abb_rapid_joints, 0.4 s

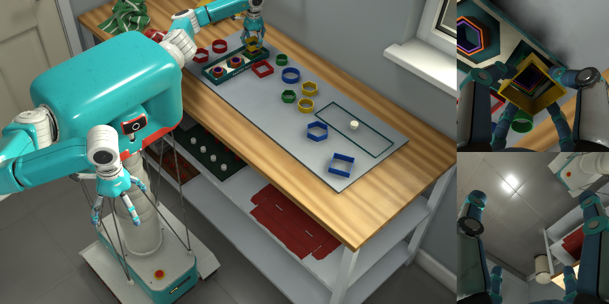R joints 108 66 -70 96 -64 105 148, 431 -241 387, 0 0 -100, 0 100 0, 126, tips 0 -73 123, 72 0 123, 0 72 123, -72 0 123. L joints -53 41 73 85 -115 103 106, -107 744 85, -1 0 -100, -98 18 1, 53, tips 0 33 123, 34 0 123, 0 -34 123, -33 0 123. Torso joints 416. Base. Camera 1206 -560 1459, -50 44 -75, 67 74 -2
T_ROB_R: MoveAbsJ [108.2,66.4,-70.5,96.3,-63.6,105.4,147.9], vmax, fine, tool0;
T_ROB_R: g_MoveTo 126.1;
T_ROB_R: Set_thumb [0.0,-72.6,123.2];
T_ROB_R: Set_index [72.4,0.0,123.3];
T_ROB_R: Set_middle [0.0,72.4,123.3];
T_ROB_R: Set_ring [-72.4,0.0,123.3];
T_ROB_L: MoveAbsJ [-52.8,41.2,73.2,85.0,-115.0,102.5,105.7], vmax, fine, tool0;
T_ROB_L: g_MoveTo 53.4;
T_ROB_L: Set_thumb [0.0,32.9,122.7];
T_ROB_L: Set_index [33.8,0.0,122.8];
T_ROB_L: Set_middle [0.0,-33.9,122.7];
T_ROB_L: Set_ring [-33.0,0.0,122.9];
Set_torso [415.9];
Set_base [0.0,0.0,0.0];

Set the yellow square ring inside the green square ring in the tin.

T_ROB_R: Set_thumb [0.0,-72.5,123.2];
T_ROB_L: MoveAbsJ [-51.4,40.1,72.9,87.0,-116.0,103.2,114.0], vmax, fine, tool0;
T_ROB_L: g_MoveTo 38.4;
T_ROB_L: Set_thumb [0.0,25.9,120.8];
T_ROB_L: Set_index [23.8,0.0,119.8];
T_ROB_L: Set_middle [0.0,-23.9,119.7];
T_ROB_L: Set_ring [-21.9,0.0,120.0];
